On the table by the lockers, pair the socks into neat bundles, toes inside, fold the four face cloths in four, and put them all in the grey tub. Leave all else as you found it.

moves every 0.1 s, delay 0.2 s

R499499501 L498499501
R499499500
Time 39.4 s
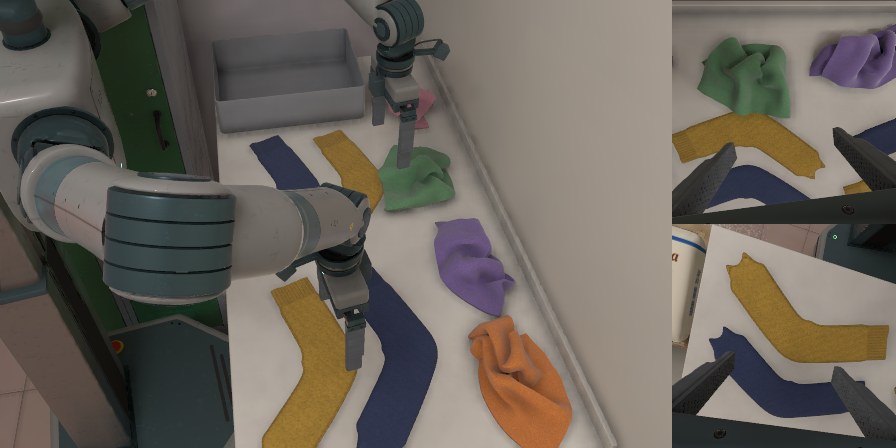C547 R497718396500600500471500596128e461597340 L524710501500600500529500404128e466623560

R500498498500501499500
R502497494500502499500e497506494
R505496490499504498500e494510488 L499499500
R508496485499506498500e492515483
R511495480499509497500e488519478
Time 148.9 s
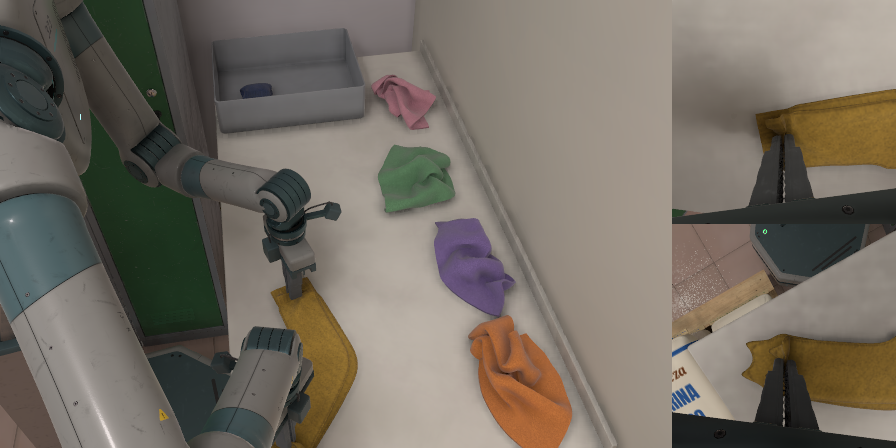C547 R474754366500600501547499588004e459640297 L475754442500600500544500410003e407705491

R499500500500500500510 L499501501500500500510
R498502499500500500519 L499502502500500500514
R497502497501500499500 L498502504499500500500
R496501494502500499512 L496500505498500499509
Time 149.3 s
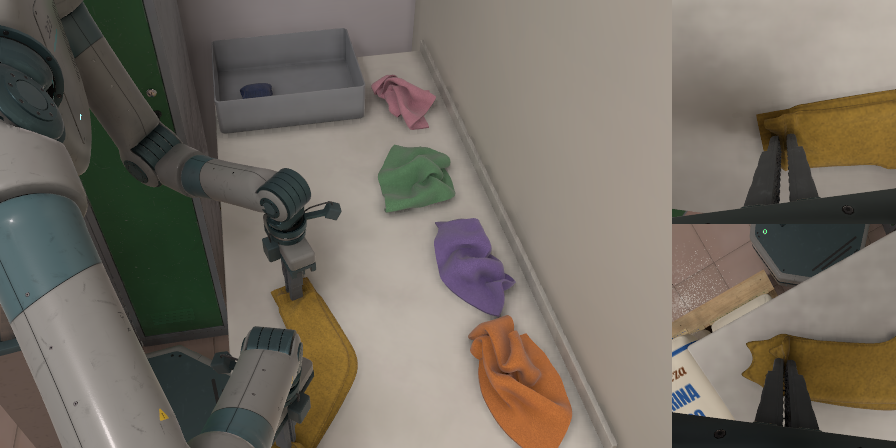C547 R474754366500600501547499588006e459640297 L475754442500600500544500410013e407705491

R495499492502500498500 L495499507497500498500
R494499492502500498506 L495499507497500498504
R495500494 L496501506
R496501496 L497502504
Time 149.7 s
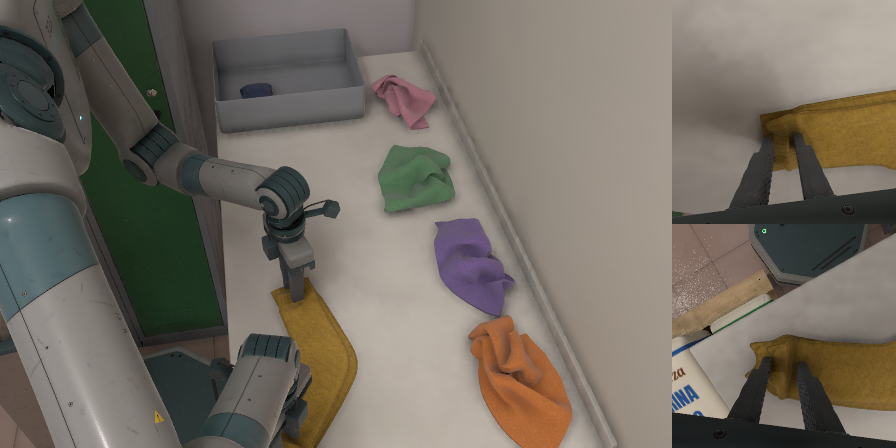C547 R474755365501600502547498588035e457638296 L475755443501600498544498410026e406706492

R498501498501500500500
hold
hold
hold
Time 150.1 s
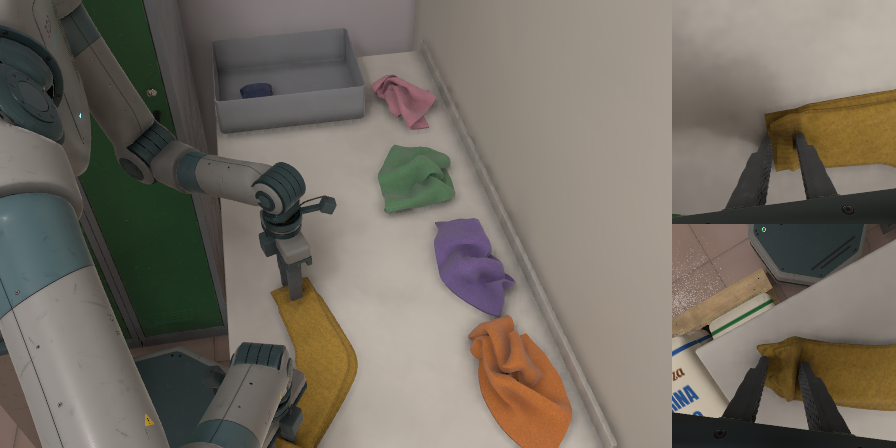C547 R472755363502600504547496588041e456637295 L474755445502600497544496410031e404706494

hold
R499500500 L499501500
R499502501
R499503501 L499502500
R499503501
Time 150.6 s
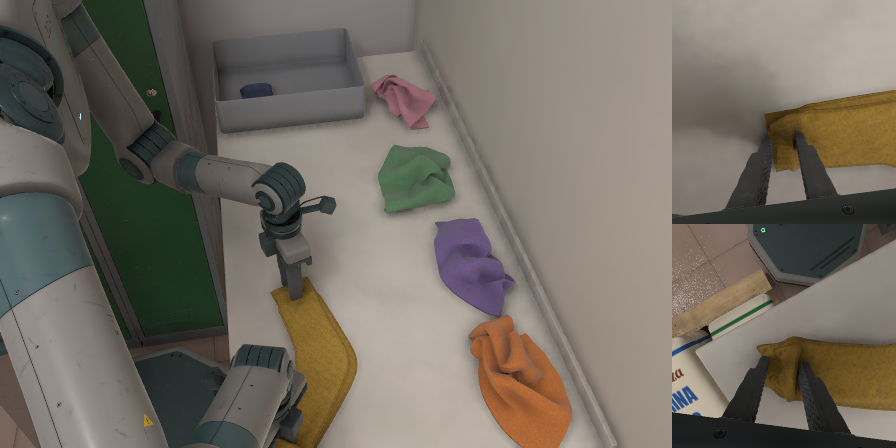C547 R473755363502600504547495588041e456637294 L474756445502600497544496410031e404706494

R499503501
R499503501500500500492 L499501501500500500494
R500502502 L500502500
R501502503499500500492 L500502498500500500494
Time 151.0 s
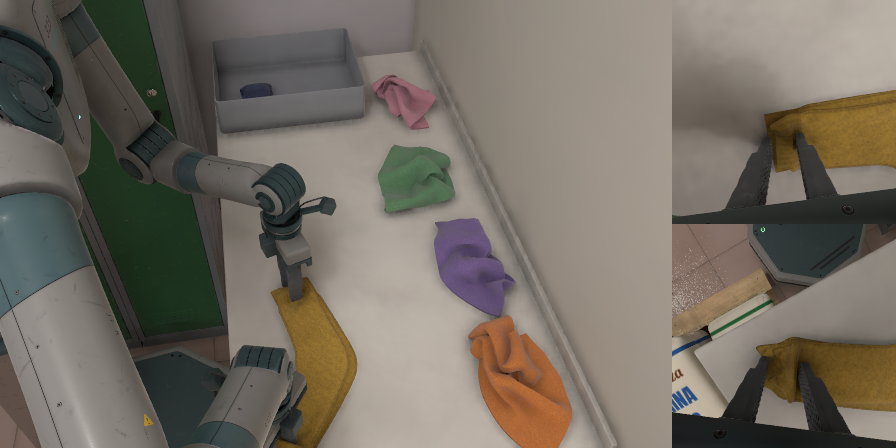C547 R473756363502600504547495588041e456637295 L474756445502600497544496410031e404706494

R501502505 L501502497
R502501505499500500492 L501501497500500500494
R502501506500500500500 L501501496
R502502506500500500493 L501501497500500500495
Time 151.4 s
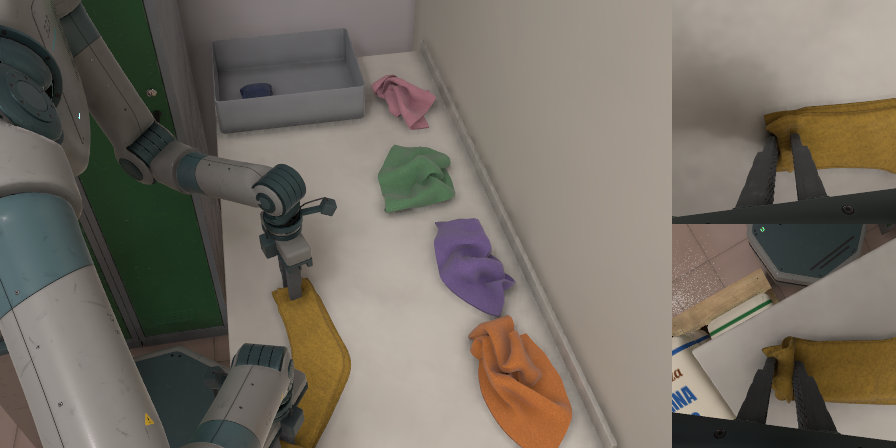C547 R473756364502600504547496588025e456638295 L474756444502600496544496410019e404706494

R502502507 L501502496
R502501506500500500495 L501501497500500500495
R501501506500500500495 L501501497
R501502504 L500502498
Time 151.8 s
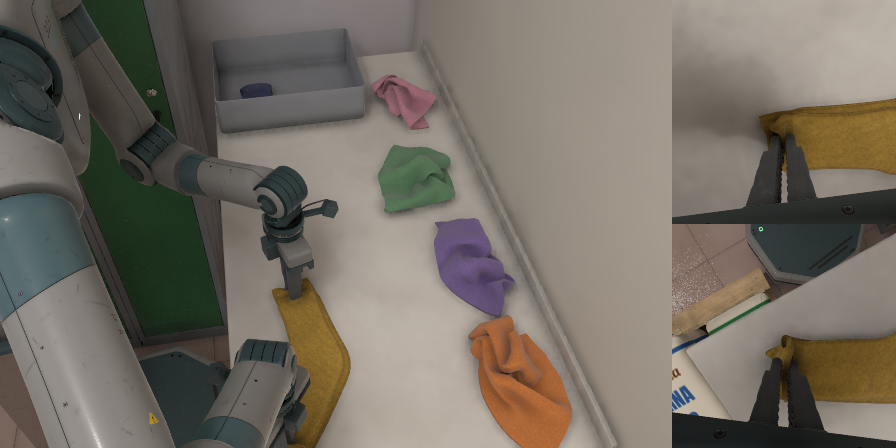C547 R474756365502600504547495588010e457639296 L475756443502600496544496410007e405706493

R500502503
L499502499
hold
hold
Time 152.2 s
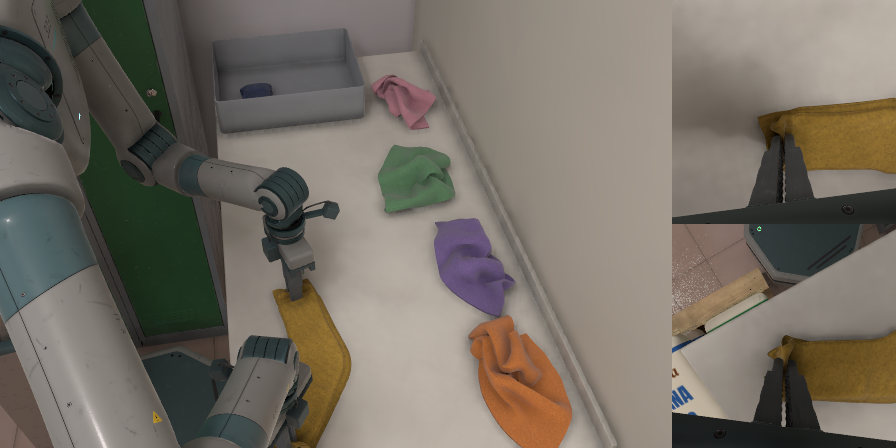C547 R475756367502600504547495588005e457640297 L475756442502600496544496410004e405706492

R499501501
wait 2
L499498500502500501510
L499494500503499502525
L500493499503499502500e511496497
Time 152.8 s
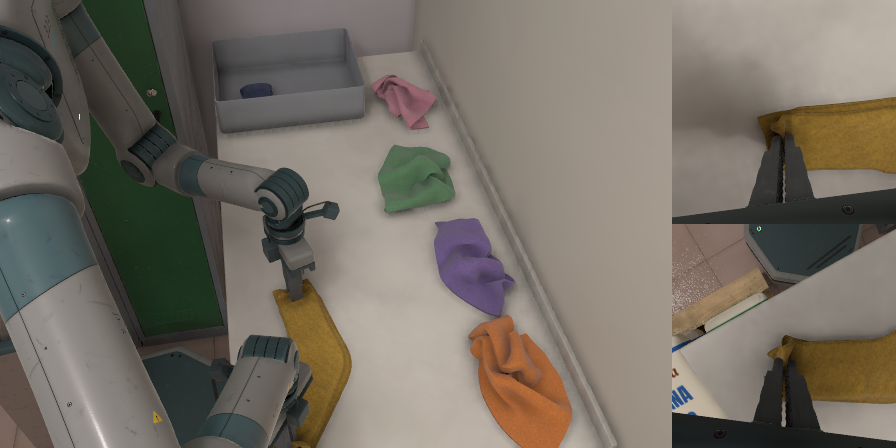C547 R475756367502600504547495588005e458640297 L475756442502600497544496410014e406706492

L500495499502500501506e511496501
L500499499e508497503
L499503500
hold
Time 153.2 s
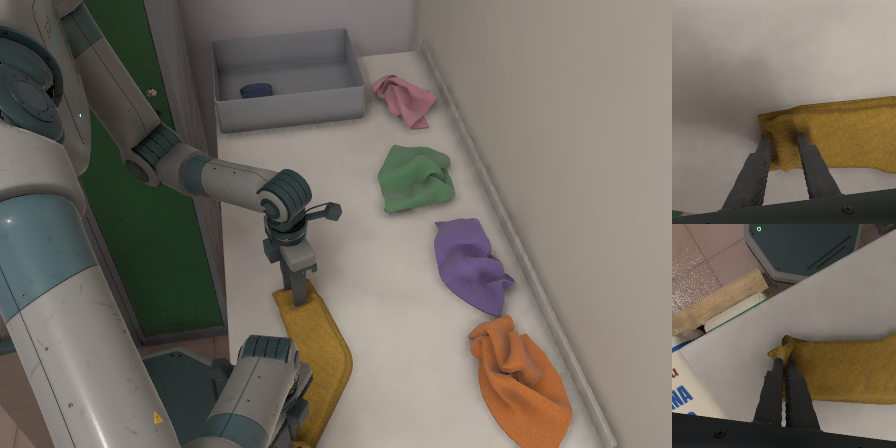C547 R475756367502600504547495588005e458640297 L475754441500600500544500410035e408705491

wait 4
L499500501
L499501501
L499503501
L499504500
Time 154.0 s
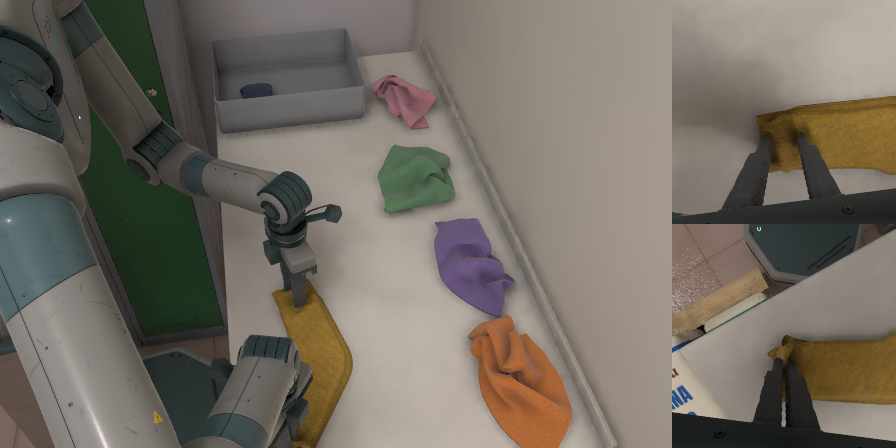C547 R475756367502600504547495588005e458640297 L475755441500600500544500410035e409705492

L499504500
L499504501
L499504501501500500494
L499503500
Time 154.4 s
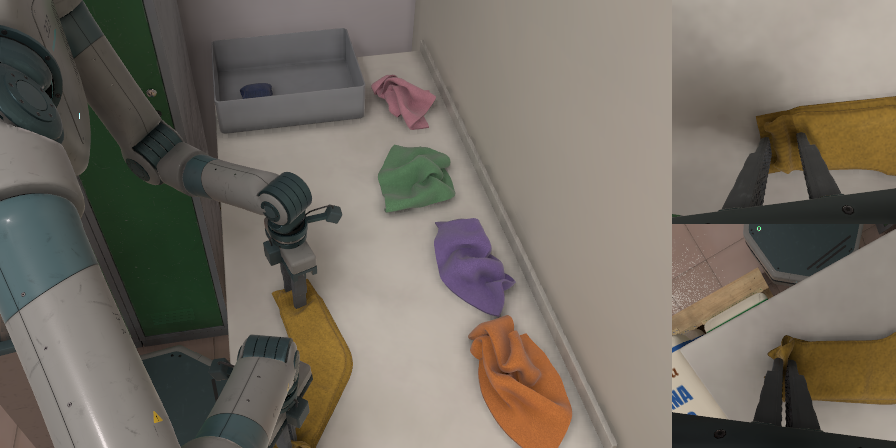C547 R475756367502600504547495588005e458640297 L476756441500600499544499410035e408705492

L500503499501500501495
L500503498
L501503497500500500494
L501503496500500500500
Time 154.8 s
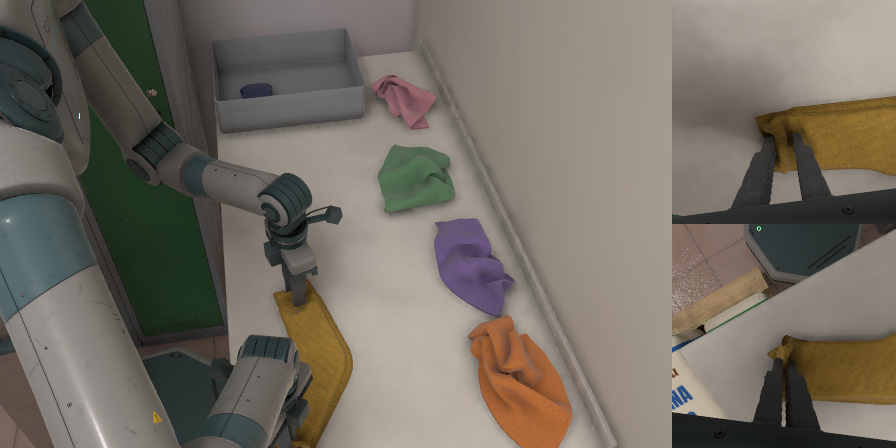C547 R475756367502600504547495588005e458640297 L476756441500600500544500410024e409704491

L501502497500500500494
L501502496e506498500
L501502496500500500496
L501502496e508497502
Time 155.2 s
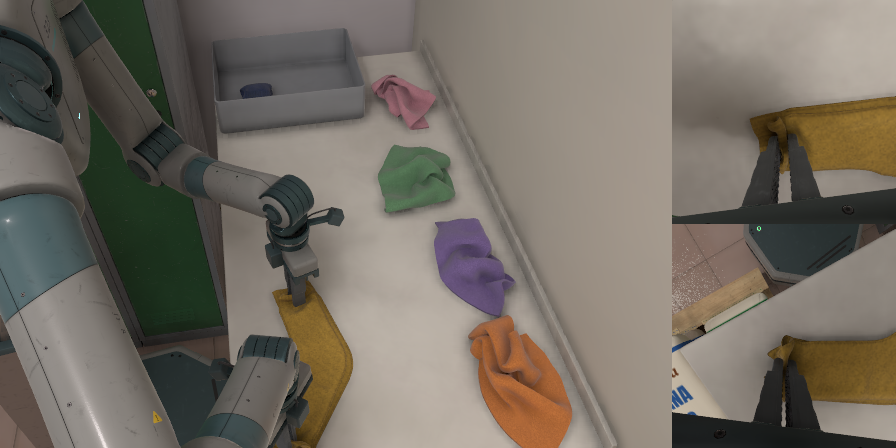C547 R475756367502600504547495588005e458640297 L476756440500600500544500410012e409704490

L501502497
L501502497
hold
hold
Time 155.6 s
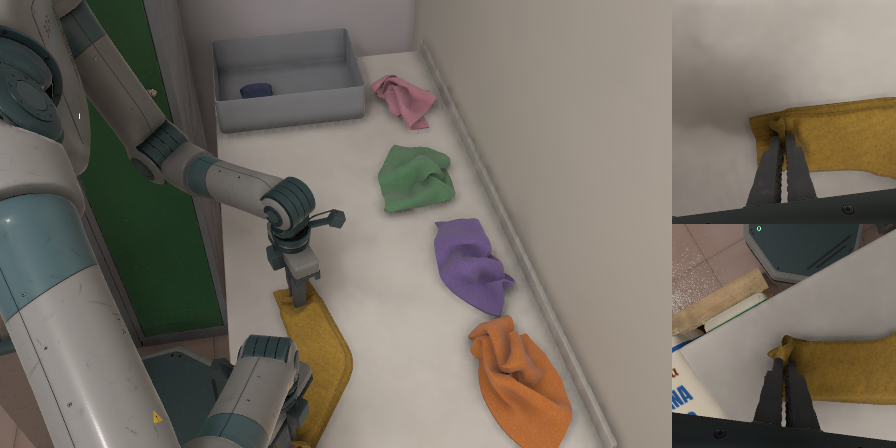C547 R475756367502600504547495588005e458640297 L477756438500600500544500410007e411703491

L499503499
hold
L499502500
hold
hold
hold
hold
hold
hold
hold
L499503500
hold
L499502500
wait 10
L499503500
hold
L499502500
hold
hold
hold
hold
hold
hold
hold
hold
hold
L499503500
hold
L499502500
hold
hold
hold
hold
hold
hold
hold
hold
hold
L499503500
hold
L499502500
hold
hold
hold
hold
L499498500499500499507
L498495501497500498526e498501507
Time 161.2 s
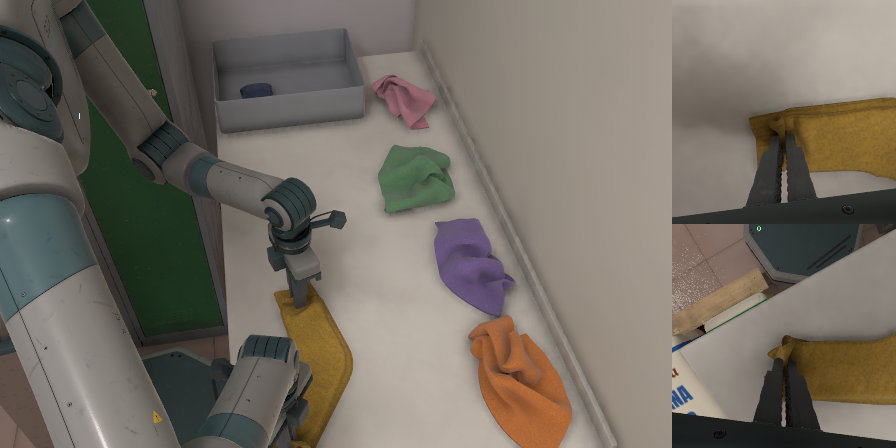C547 R475756367502600504547495588005e458640297 L477756438500600500544500410007e412703491

L497495504495500498500
L495496507495500497503
L495500507496500498500
L497504504
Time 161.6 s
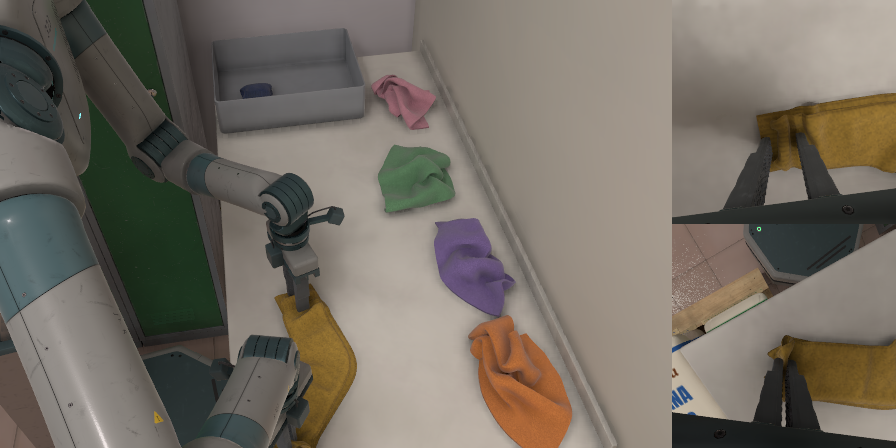C547 R475756367502600504547495588005e458640297 L477755439502600496544496410036e411704493

hold
hold
L499501501
hold
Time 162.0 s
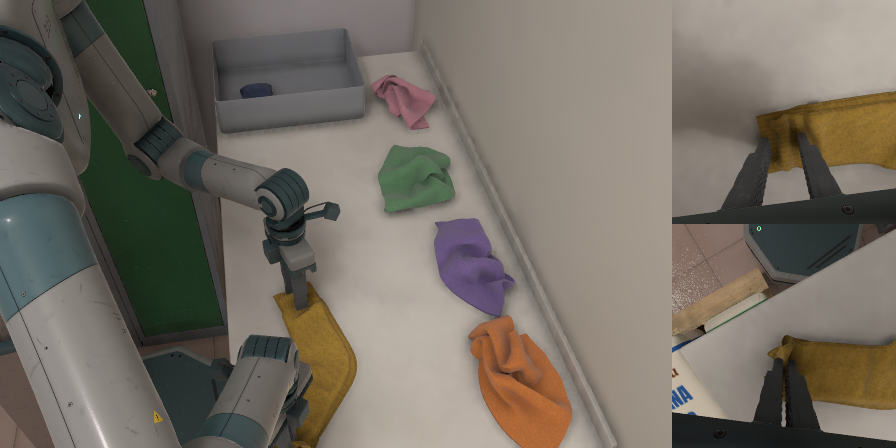C547 R475756367502600504547495588005e458640297 L476756440503600494544493410036e408705495

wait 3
L499502501
hold
L500502500499500500493
L500502499
L501502497500500500493
L502502496
L502501495500500499492
L502501495
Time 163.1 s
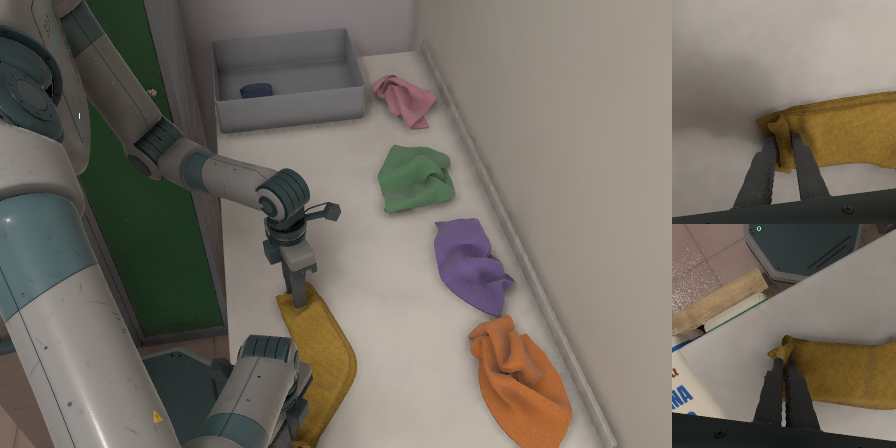C547 R475756367502600504547495588005e458640297 L476756439503600493544493410022e409705495

L502501496499500499494
L502502495
L502502496500500500500
L501501497500500500495
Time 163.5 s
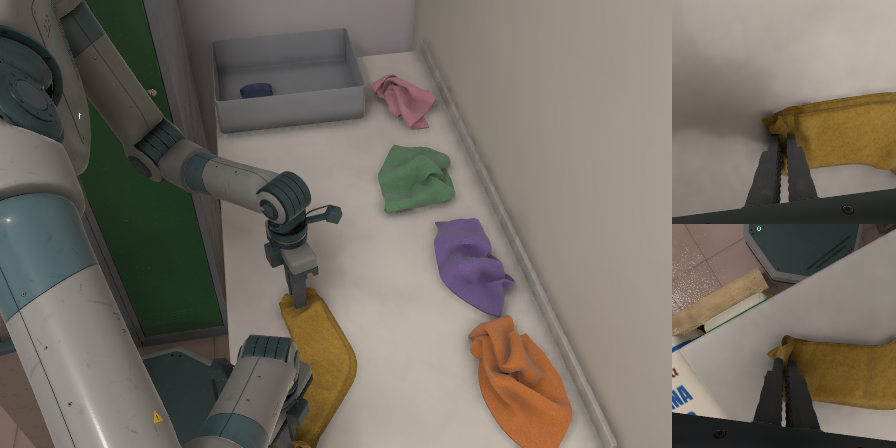C547 R475756367502600504547495588005e458640297 L477756438503600493544493410008e409704494

L500501498
hold
L499502499
hold
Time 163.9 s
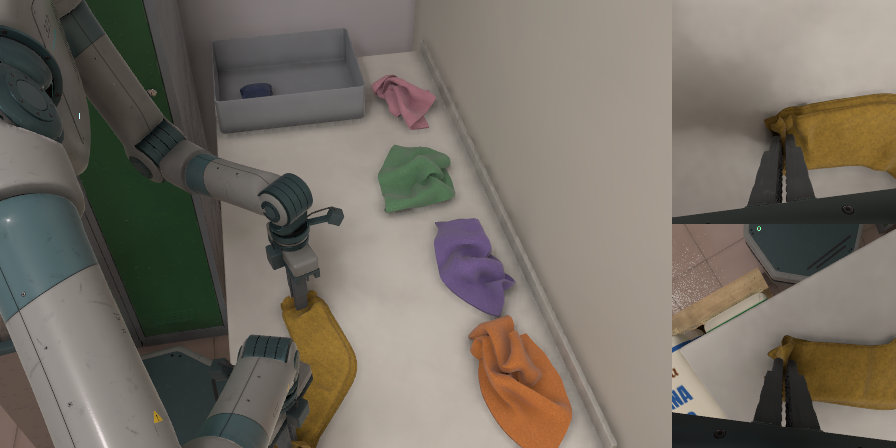C547 R475756367502600504547495588005e458640297 L478756437503600493544493410005e410704493

hold
L499502500
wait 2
R500496504500499500500 L499500501500500498500
R501490508500498500500 L499498501500500495500
R502482514501497499500 L498496502499500492500
R503475519502496499500 L498495502497500491500
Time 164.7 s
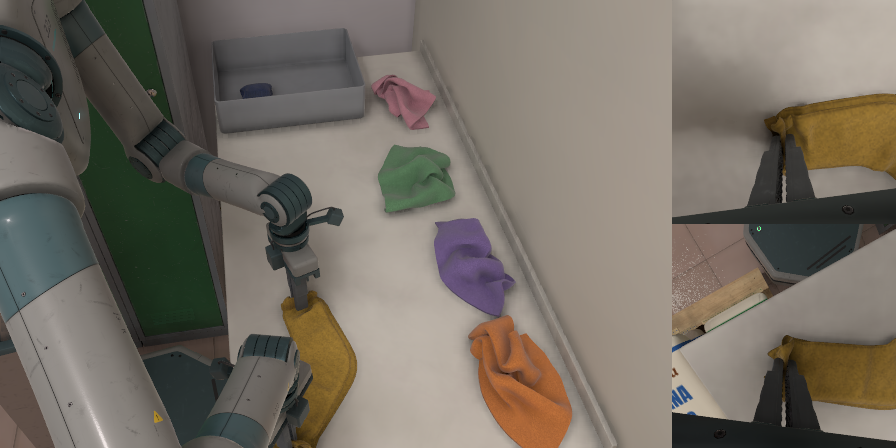C547 R475755367502600504546495588005e458640297 L478756436504600493544492410005e410704493

R505472524503495499500 L498495502495501491500
R506472527504494499500 L498497502494501493500
R507476530504493499500 L499498501493501495500
R507480532504492499500 L499499501493500496500
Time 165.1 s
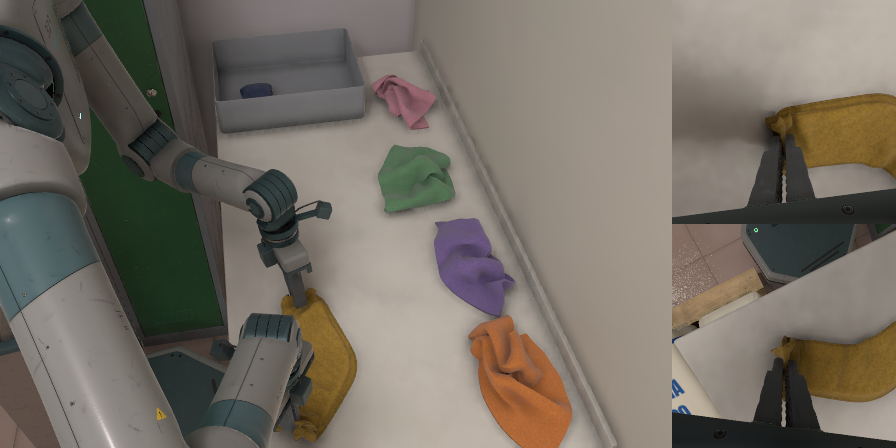C547 R477748373503600507542493590005e459639297 L478755437514599490542485411005e405706496

R507484535504492499500 L499499500493501496500
R508487537504491499500 L499499500493501496500
R508491537505491499500 L499500501493501496500
R508495538505491498500 L499499501492500496500
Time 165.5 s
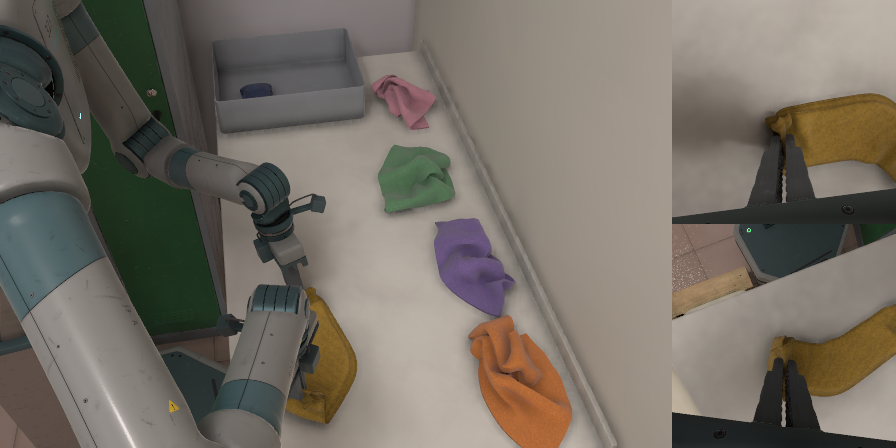C547 R480741385503599512533488594005e464641301 L478754437518596481541475412005e400708501

R509502537505492498500e516514520 L499500501492500496500
R508508537505492498500 L499499500493501496500
R508513535505492498500 L499499500495501497500
R507516532504492499500 L499499500496500498500
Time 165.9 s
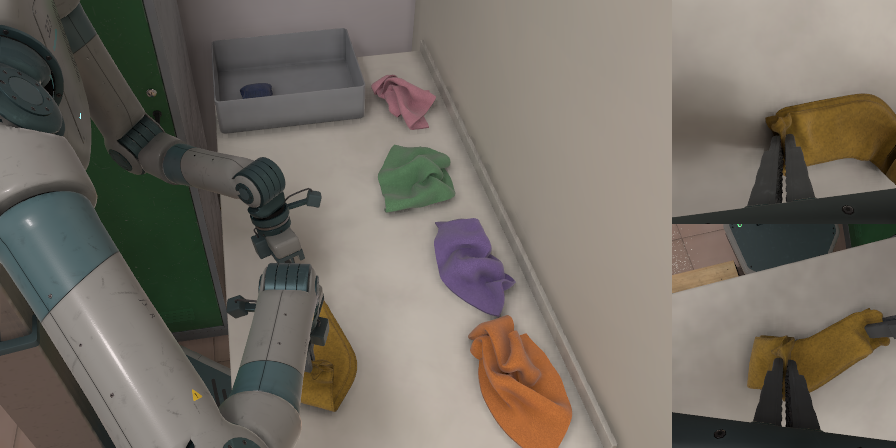C547 R483741396504598517525483595005e467644305 L478755437521594474539467414005e396708503

R506519527504493499500 L499500500498500499500
R505520523503495499500
R503519517502496499500
R501515512
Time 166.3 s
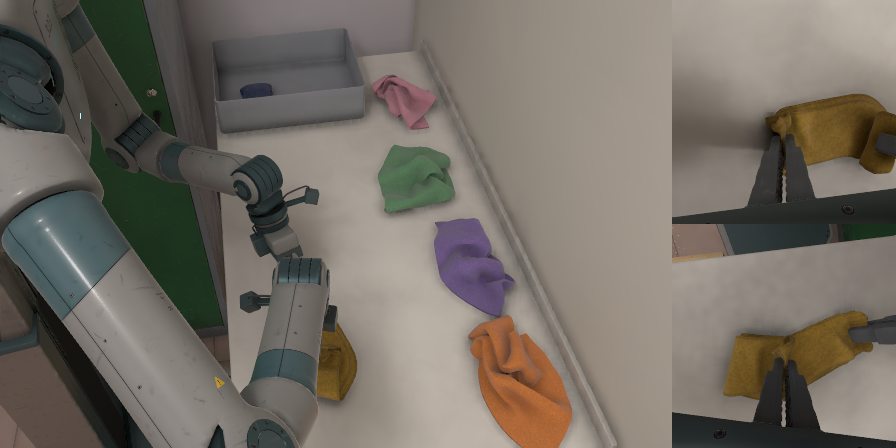C547 R486746406503598522516478596005e472650312 L478754437523593470538463415005e394709505

R500509507501499499500
hold
hold
hold
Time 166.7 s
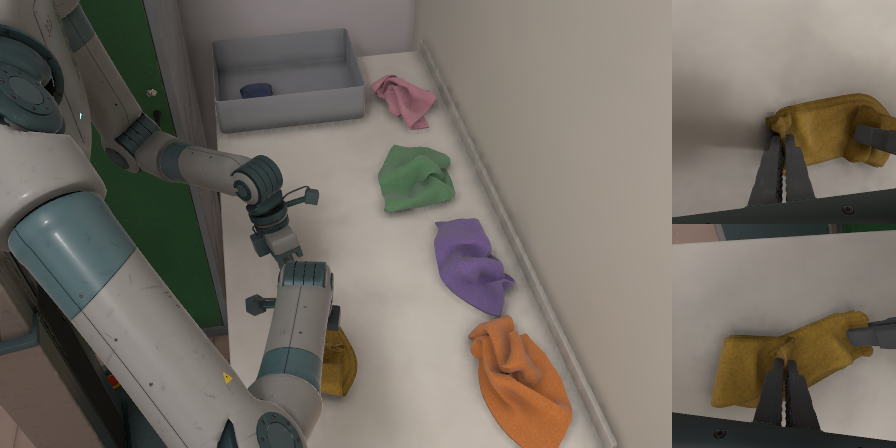C547 R487751410503597523514476596005e473654316 L478755437523593470538463415005e394709505

R501499507497499500515
R503498513494499501525
R504496516494499501500
R503494513495500500500
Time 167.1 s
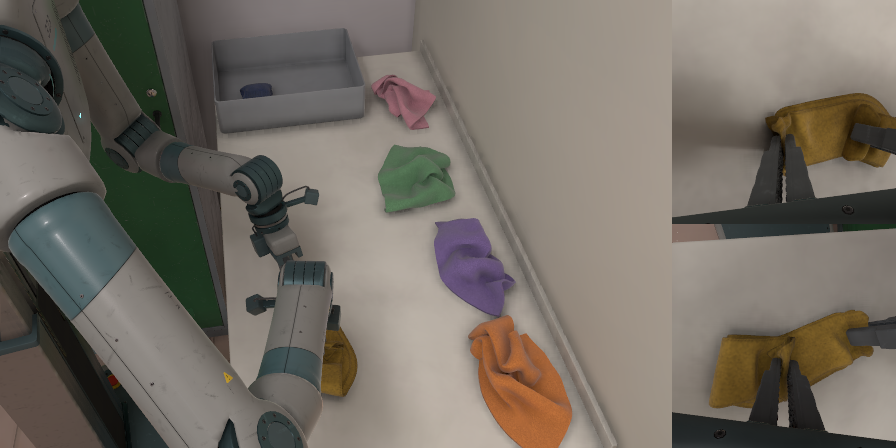C547 R488752411503597522513478597026e473655317 L478755437523593470538463415005e394709505

R502488509
R500483505
R498481502500500500500
R498481501
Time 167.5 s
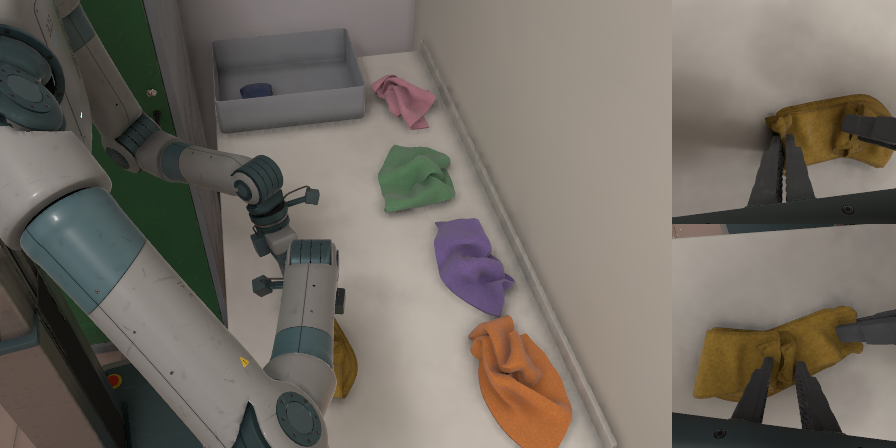C547 R489749415503598517513483598030e477657323 L478755437523593470538463415005e394709505

R498481499e505489497
R498481498
R498481496
R497482495
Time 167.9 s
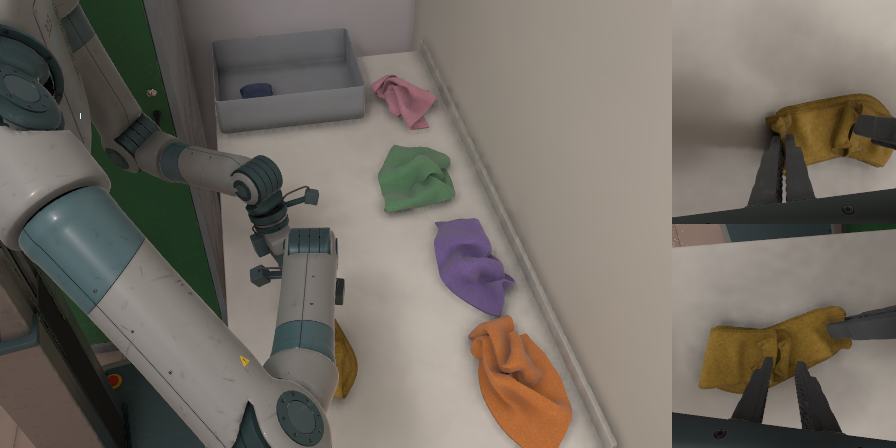C547 R489742415503598517513482598030e479654322 L478755437523593470538463415005e394709505

R497487496
hold
hold
R499498500
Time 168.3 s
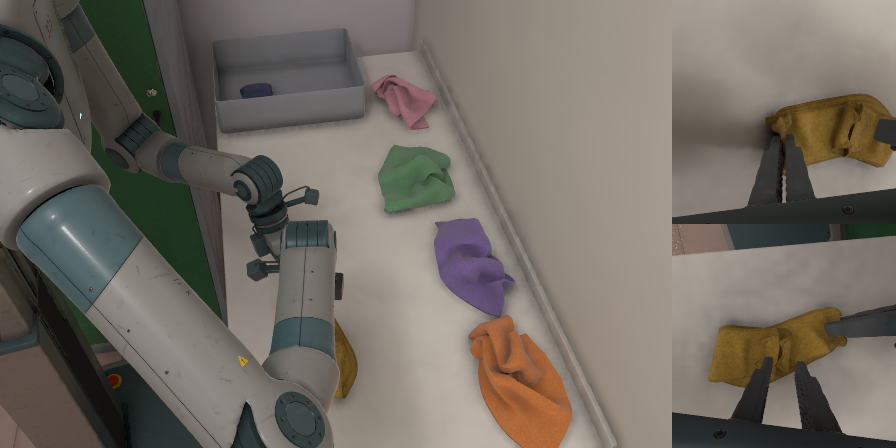C547 R488738413502598518513482598030e479651320 L478755437523593470538463415005e394709505

hold
hold
R503494493499499500500
R508488485498498500505
R516480474496496501500
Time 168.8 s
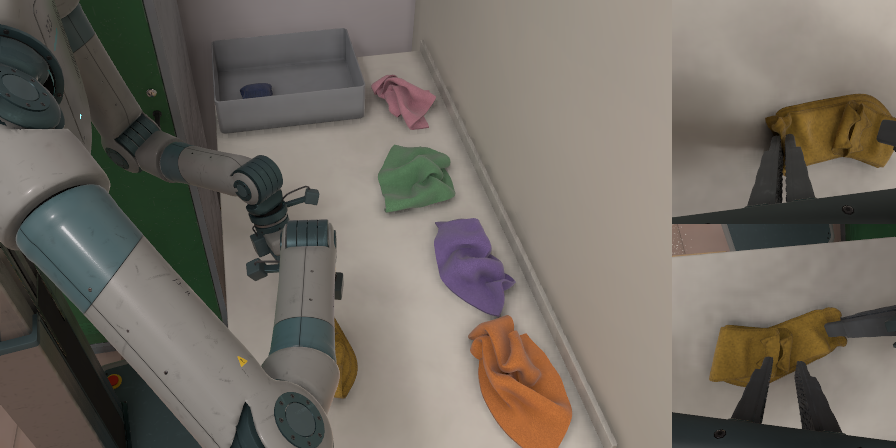C547 R488738412502598517513483598030e479651319 L478755437523593470538463415005e394709505

R522475467495494501503
R527473462495494501500
R530473460495493500500
R532476460496493500500
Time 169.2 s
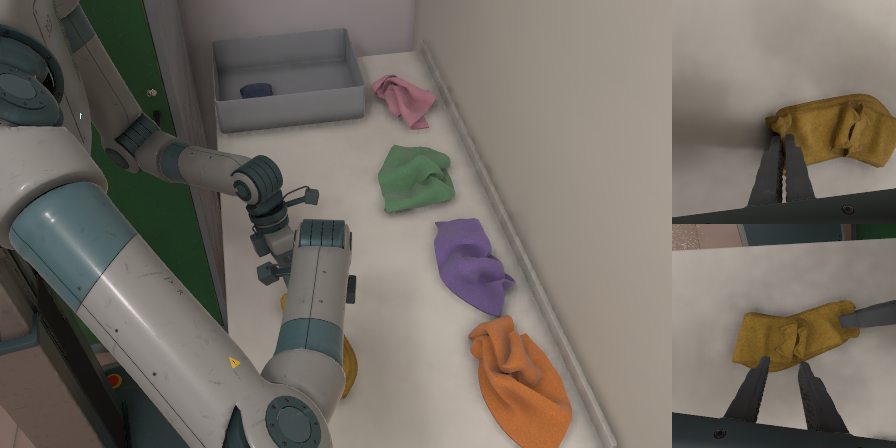C547 R495731402501599513508487599039e478642313 L478755437523593470538463415005e394709505

R533479461496493499500
R536481462496493498500
R538483463496493497500e496478488
R541485465497494495500
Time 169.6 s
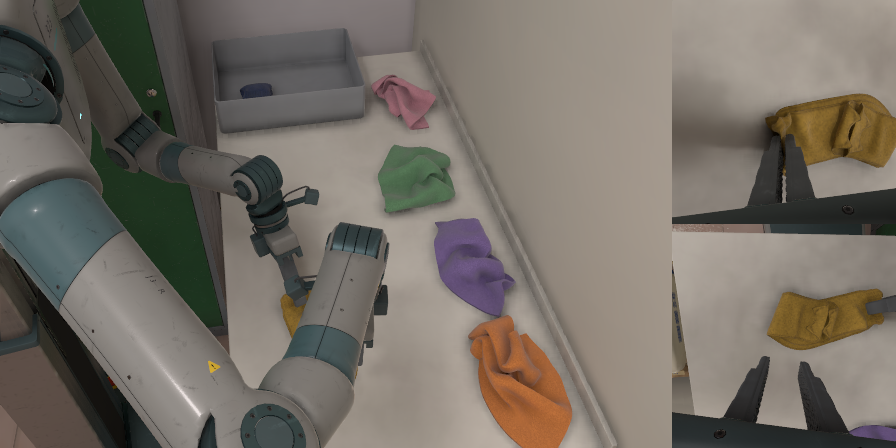C547 R504724390500600509501491600039e476635308 L478755437523593470538463415005e394709505

R543486466497494494500
R545488467497494493500
R546489468497494492500
R544491471497494491500
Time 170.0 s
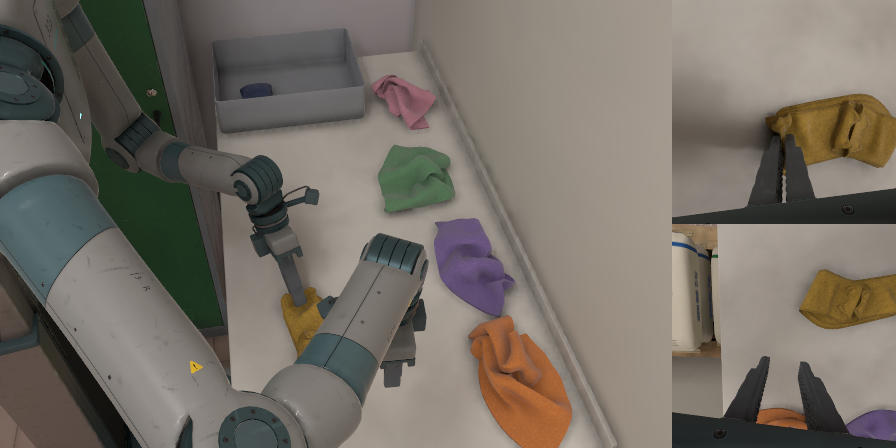C547 R520719377505600505492495600039e474628304 L478755437523593470538463415005e394709505

R541493475498495491500
R534495481499496492500
R526496486499497494500
R515497492
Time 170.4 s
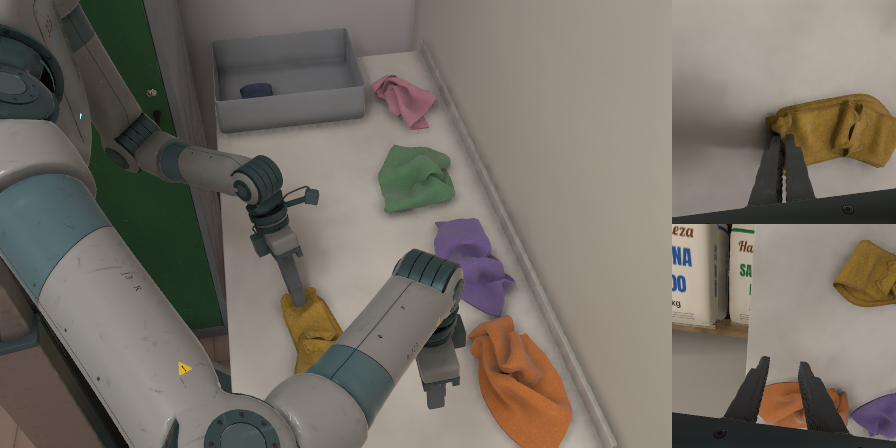C547 R532717368513599503486498599039e473626302 L478755437523593470538463415005e394709505

R507498497
hold
hold
hold
